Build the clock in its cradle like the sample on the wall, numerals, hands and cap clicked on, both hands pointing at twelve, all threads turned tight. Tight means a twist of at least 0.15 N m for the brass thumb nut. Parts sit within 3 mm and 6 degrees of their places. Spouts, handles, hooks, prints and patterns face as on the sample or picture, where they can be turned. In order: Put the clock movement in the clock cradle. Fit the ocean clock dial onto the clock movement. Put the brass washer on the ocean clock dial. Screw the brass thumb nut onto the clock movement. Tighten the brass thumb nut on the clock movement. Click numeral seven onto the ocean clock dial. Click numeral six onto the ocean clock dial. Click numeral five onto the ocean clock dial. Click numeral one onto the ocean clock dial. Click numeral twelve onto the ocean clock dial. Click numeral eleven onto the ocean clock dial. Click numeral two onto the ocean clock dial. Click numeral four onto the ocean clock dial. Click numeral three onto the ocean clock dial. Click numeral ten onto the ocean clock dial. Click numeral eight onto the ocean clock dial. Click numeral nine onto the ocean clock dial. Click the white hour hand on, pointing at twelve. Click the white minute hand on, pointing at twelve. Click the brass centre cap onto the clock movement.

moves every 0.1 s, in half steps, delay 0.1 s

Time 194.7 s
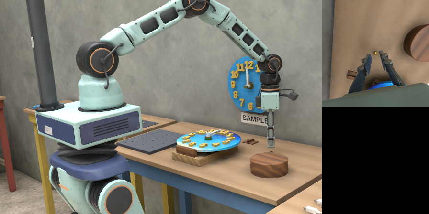C511 R591612622500600500474500404031e526486606

hold
hold
hold
R499516502
R499530502
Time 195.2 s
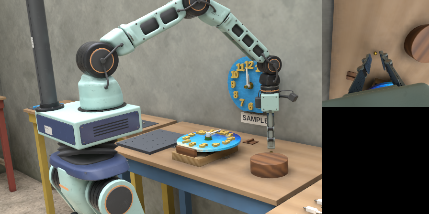C511 R591613622500600500474500404031e526487606

R500532500
R501522498
R500512500
hold
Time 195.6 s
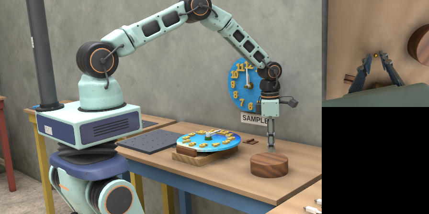C511 R591618622500600500474500404031e527491606

R500500500
R500500500500500500470
hold
hold
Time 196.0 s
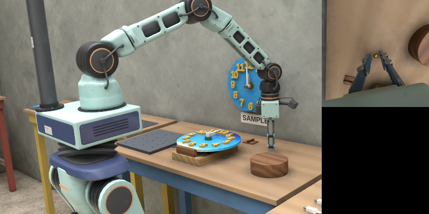C511 R591619622500600500474500404028e528491606

hold
hold
hold
hold
